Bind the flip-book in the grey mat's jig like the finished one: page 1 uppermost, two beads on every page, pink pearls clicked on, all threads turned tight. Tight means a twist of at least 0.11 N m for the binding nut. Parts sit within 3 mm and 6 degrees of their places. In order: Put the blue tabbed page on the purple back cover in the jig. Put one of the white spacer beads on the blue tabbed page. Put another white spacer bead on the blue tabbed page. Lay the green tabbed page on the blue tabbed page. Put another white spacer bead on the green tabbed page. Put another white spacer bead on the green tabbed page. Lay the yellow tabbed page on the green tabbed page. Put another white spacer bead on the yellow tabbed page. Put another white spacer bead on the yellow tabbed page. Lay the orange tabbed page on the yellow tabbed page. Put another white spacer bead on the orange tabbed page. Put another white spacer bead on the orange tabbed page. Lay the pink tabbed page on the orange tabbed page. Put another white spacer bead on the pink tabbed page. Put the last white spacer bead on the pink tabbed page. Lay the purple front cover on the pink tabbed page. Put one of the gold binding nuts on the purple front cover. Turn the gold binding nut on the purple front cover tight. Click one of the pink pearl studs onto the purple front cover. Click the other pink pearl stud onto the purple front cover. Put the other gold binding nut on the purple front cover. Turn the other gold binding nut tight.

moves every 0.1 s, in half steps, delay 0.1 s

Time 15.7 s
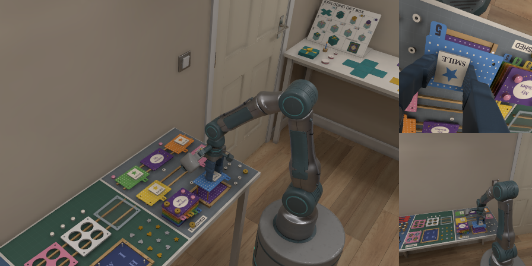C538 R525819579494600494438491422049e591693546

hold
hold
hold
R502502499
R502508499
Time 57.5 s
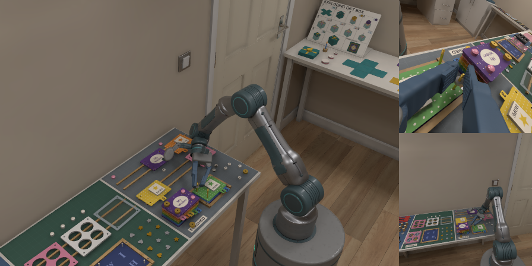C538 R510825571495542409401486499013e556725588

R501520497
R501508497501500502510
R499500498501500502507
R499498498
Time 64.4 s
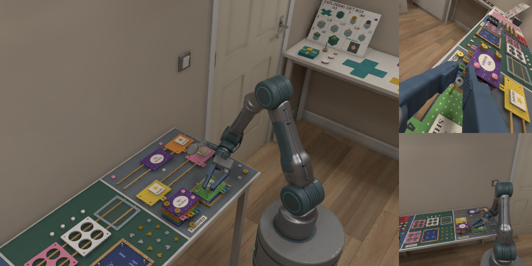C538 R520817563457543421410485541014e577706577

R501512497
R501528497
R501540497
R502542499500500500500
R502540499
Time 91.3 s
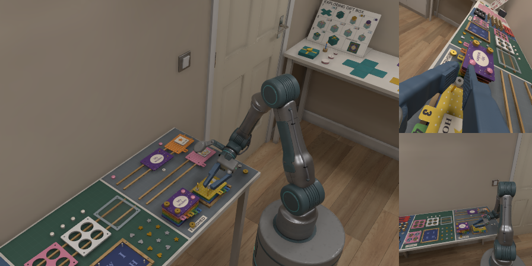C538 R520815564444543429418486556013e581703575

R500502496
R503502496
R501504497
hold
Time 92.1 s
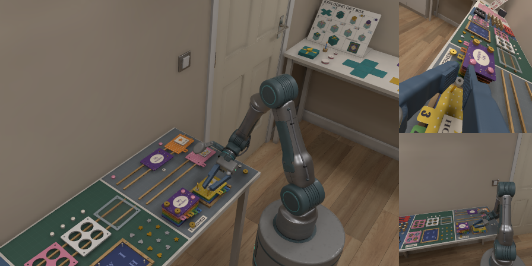C538 R520818564444543429418485556013e580705576

R501546497
R501542497
R501526497
R502510499501500502507
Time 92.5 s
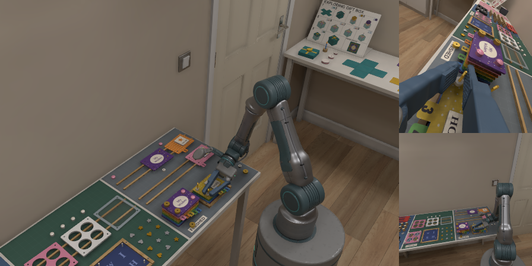C538 R519826564444542429418486556013e575710583

R500502500
hold
R499498498
hold
hold
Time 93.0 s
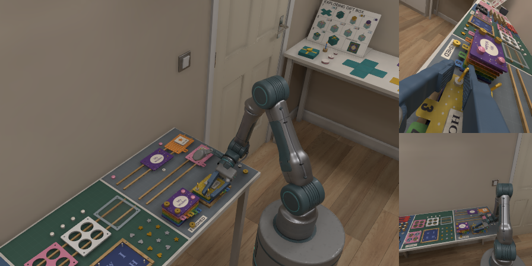C538 R519827564444542429418485556020e575710583

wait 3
R508480510
R511464524502498499503
R507456542507492501500
R494462558514484501508
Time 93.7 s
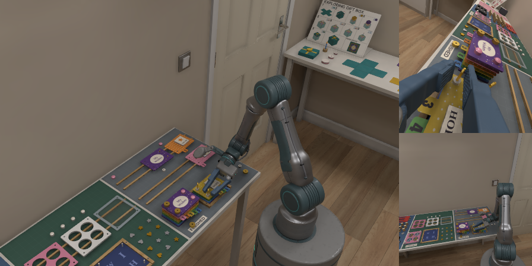C538 R521822567445543429418485555023e579707581

R480472580525474504500
R469484595535466506506
R464494605542458506500
R461498607544454505506
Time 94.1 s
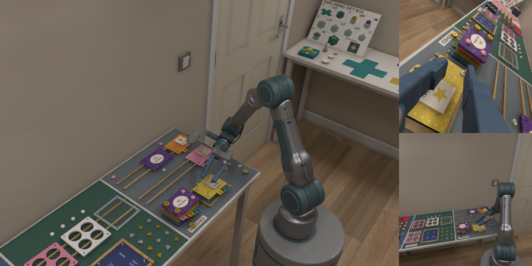C538 R516818585458556428409474533034e577709582

R461502607547452506500
R463506606550450507507
R463510606551450508500
R460510605551450508507
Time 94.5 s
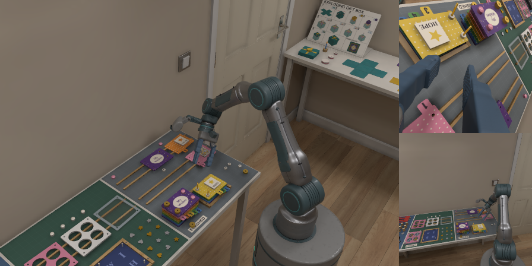C538 R508819607479577439407466489047e569715586

R458512606551450508500
R458512606552450507506
R457516608550452507500
R456518609547454506504
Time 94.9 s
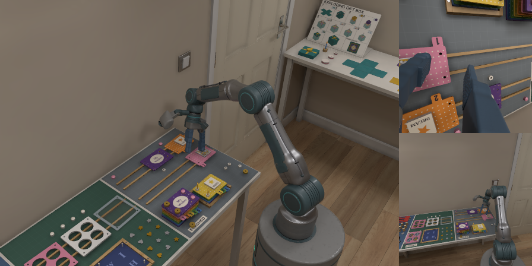C538 R499822630492593464420473446060e561722589

R457522607541458507500
R459524599535464506500
R468526575525476504500
R477526549515486503500
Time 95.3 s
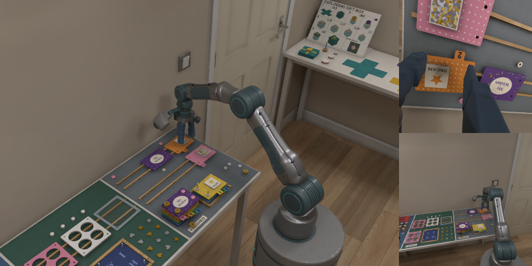C538 R491826652495599488440488421064e555731594

R490518524
hold
R501498497
hold
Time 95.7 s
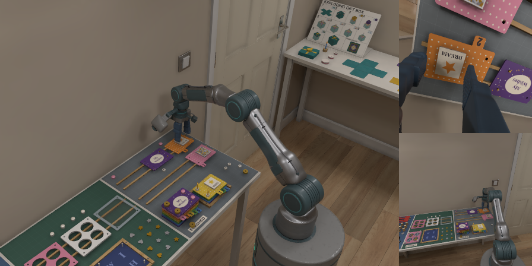C538 R488830656495600492443490418064e553734595

hold
hold
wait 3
R503512498500502500495
R505526502500502500493
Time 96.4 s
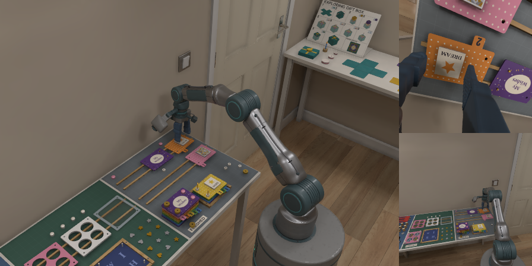C538 R488830656495600492443490419064e553734595

R505530502
R503522501503500501494
R502512499
R502506499
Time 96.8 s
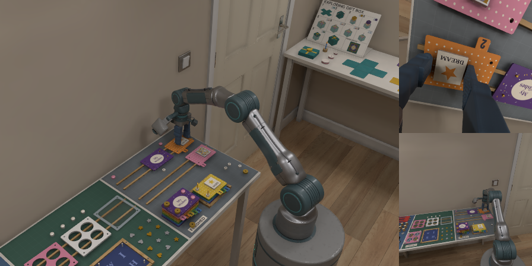C538 R489836657495600493442491419056e553736596

hold
R502500499500500500490
hold
hold
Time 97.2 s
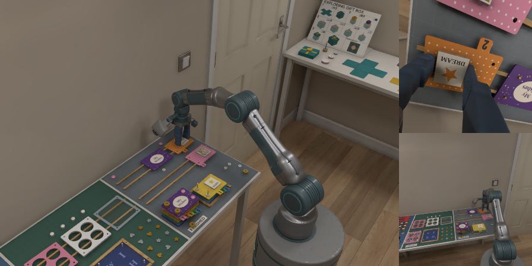C538 R489836657495600493442491419049e553736596

hold
R501500497498500501497
hold
hold
R501488497
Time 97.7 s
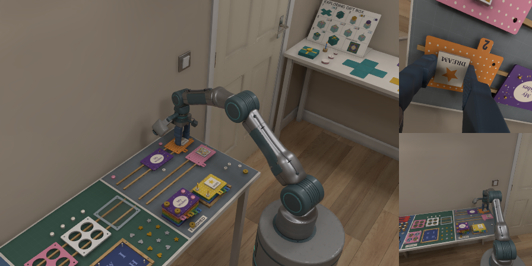C538 R489836657495600493442491419049e553736597

R502472492
R513458474
R527454450500502500500
R543458426
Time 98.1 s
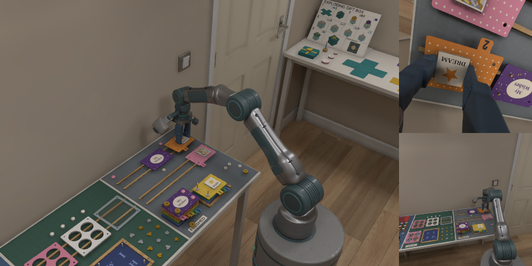C538 R492830653494600492442491419049e556729592

R551464410500502500500
R556470403
R556474400500502500500
R556476400499502498500
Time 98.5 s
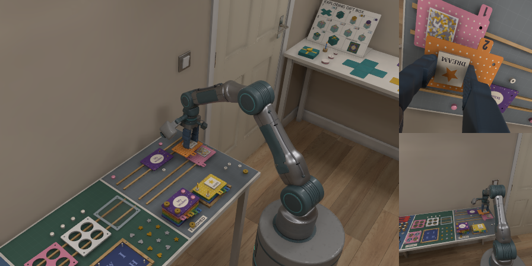C538 R502824634494600493441491420049e565713579

R557478397499504498500
R558480399
R558482399497502499500
R556482400497502499500
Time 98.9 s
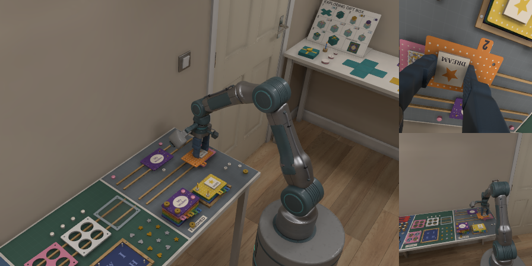C538 R514820613494600493439491421049e576701565

R556484400
R555486401500502500500
R551490407
R542496424497502499500
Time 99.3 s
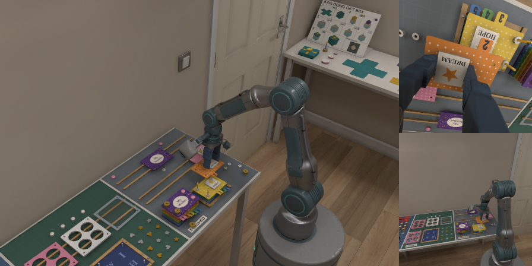C538 R525818593494600494438491422049e588694551

R531500444
R517500470
hold
hold
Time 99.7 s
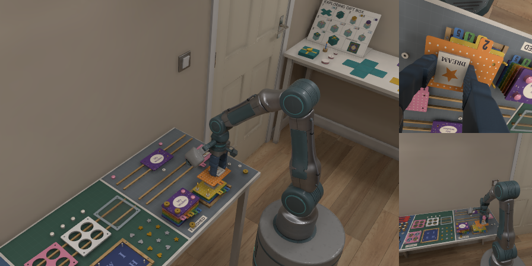C538 R529818586494600493437491423049e592693547

R500498500
hold
hold
R495498487
R488498475502500499500
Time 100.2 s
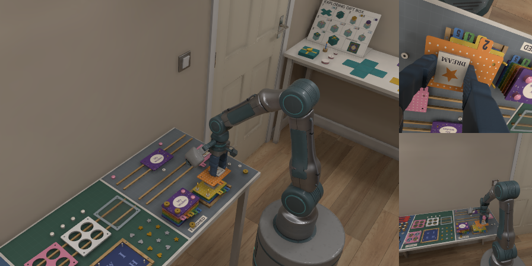C538 R529818585494600492437490423049e592693547

R485500469
R484500472
R489500481
R493498488
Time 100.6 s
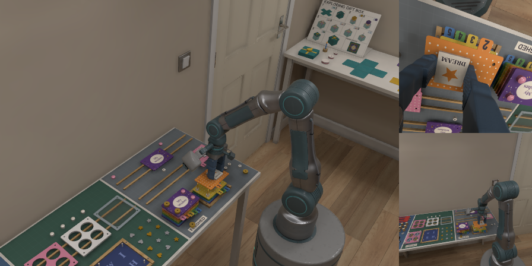C538 R526819580495600493437492422049e591693546

R499500494
R501502497
R502504499
R502504499
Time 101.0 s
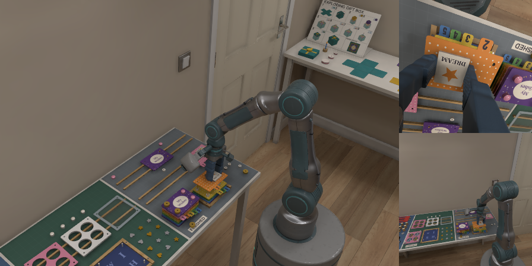C538 R525819579495600493437491422049e591693546

hold
hold
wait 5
R503502501
R503508501
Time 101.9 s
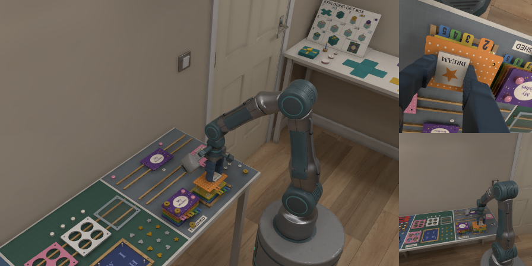C538 R525820579495600493437491423049e590693546

R502508499
R500506500
R502504499
R502504499
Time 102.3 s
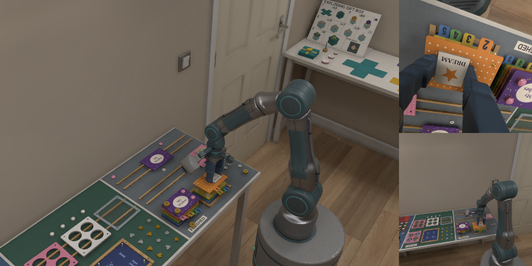C538 R525822580495600493437491422049e589694547

hold
hold
hold
R502508499
R502518499
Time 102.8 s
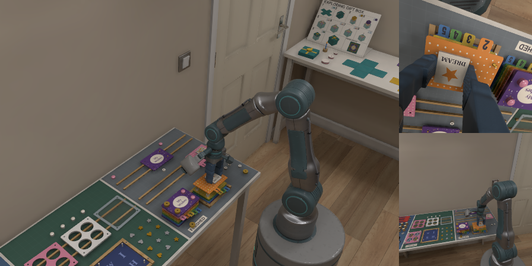C538 R525822580495600493437491423049e588694548

R502524499
R502520499
R502514499
R502506499503498501510
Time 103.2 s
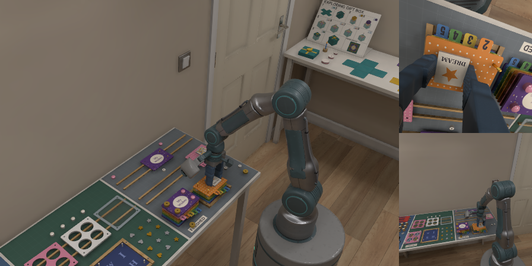C538 R525827579495600493437491423049e585695549

R501500497
R500498496500500500500
hold
R499498498
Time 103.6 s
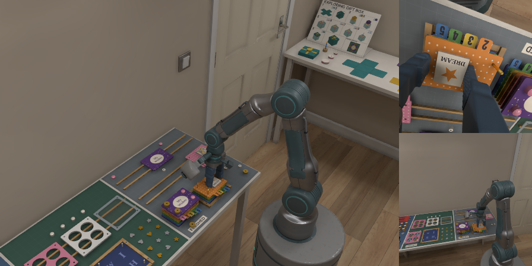C538 R525828579495600494438492422059e585695549

hold
hold
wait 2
R501482497
R502466499497502499496
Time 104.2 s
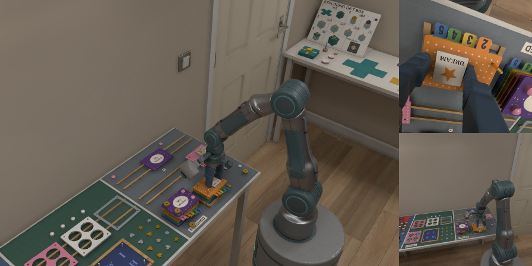C538 R525827579495600493438492422059e586695549

R512458518486510496500
R527466540474520490493
R536480560460530486500
R542492566451536482493
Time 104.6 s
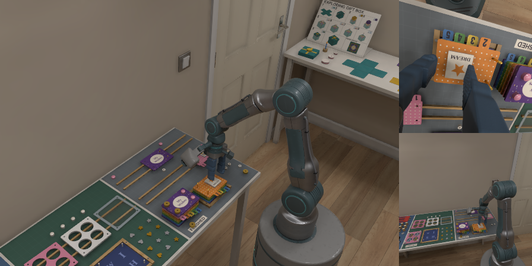C538 R529820586499597477428483433049e586696555

R542500568445540480500
R541502564445542480494
R539504561445542480500
R538506559444540478494
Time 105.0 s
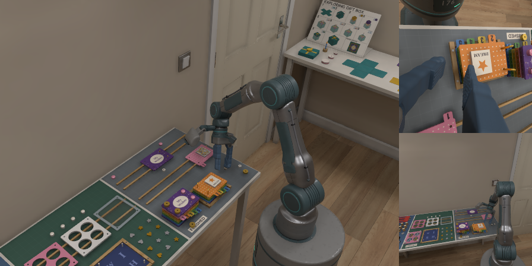C538 R537820600498581442410474466036e579706578

R537512562444540478500
R535518563447540479495
R535524563451538482500
R533530559457532485500
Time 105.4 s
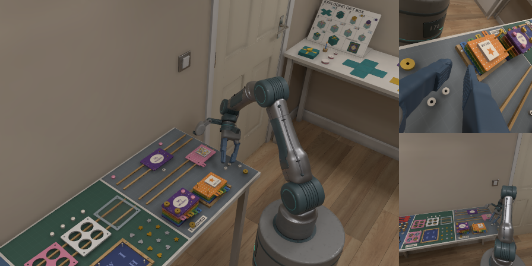C538 R544824613488555417402482502025e580724603

R525538545472520491500
R516538528485510494500
R508526510
hold
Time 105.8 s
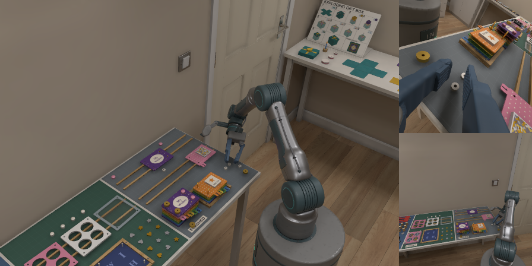C538 R547831621482543412402488514025e582736614

hold
hold
R499504498500500500494
R496510497500500500493
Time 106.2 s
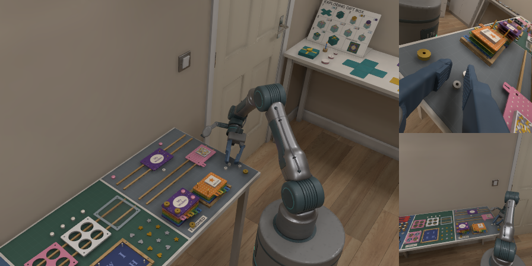C538 R547832621482543412402488514023e582736614

R499514498
R501514497
R503510498
R501504497
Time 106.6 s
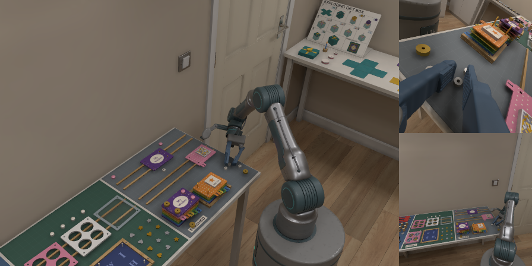C538 R547835621482543412402488514018e581738615

hold
R501500497501500502492
hold
hold
hold
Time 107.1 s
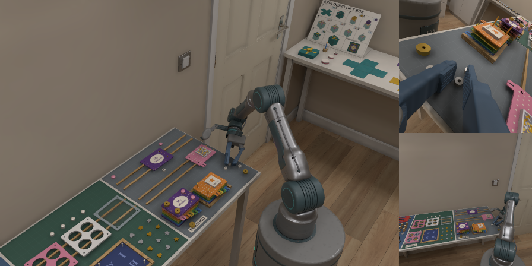C538 R547835621482543412402487514014e581738616

R499500498
hold
R499500498502500499500
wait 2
R499486498
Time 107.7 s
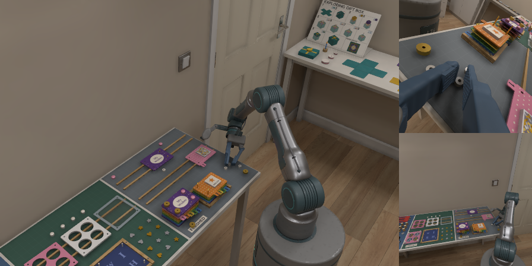C538 R547835621482543412402488514013e581738616

R497472495
R487456480500502500500
R472450463500506500500
R454450443500508500500
